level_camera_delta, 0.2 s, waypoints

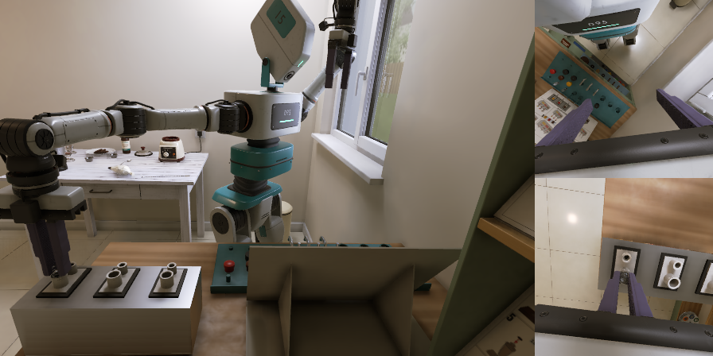R -396 365 451, 0 100 1, 100 0 6, 16. L 246 -7 1023, 0 100 0, 59 0 81, 128. Base. Camera 539, 2 33 94, 100 -5 0

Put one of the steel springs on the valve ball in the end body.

R500502500500500500520 L500500500 B500500500
